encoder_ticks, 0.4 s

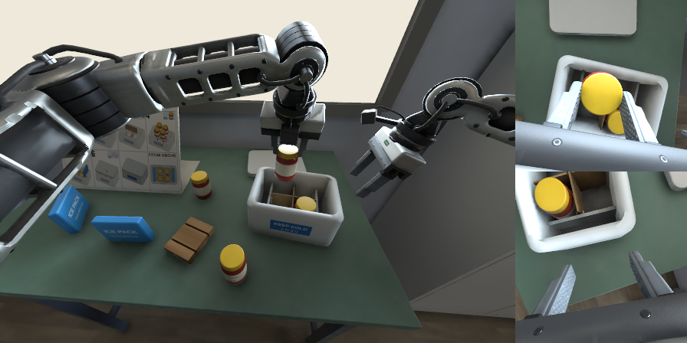R joints 89 59 -81 102 -76 82 -39, 451 -216 153, 5 34 -94, 99 -14 0, 68. L joints 101 10 -84 91 -101 91 73, 478 -38 217, 38 -6 -92, -14 -99 1, 47. Torso joints 375. Base. Camera 125 7 438, 77 6 -64, 8 -100 0
3059,2721,1126,3214,1179,2985,1608,68,3196,2160,1093,3082,900,3082,2878,47,375,0,0,2048

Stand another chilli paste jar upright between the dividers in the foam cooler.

3059,2721,1126,3214,1179,2985,1608,68,3161,2160,1068,3087,876,3058,2886,37,375,0,0,2048
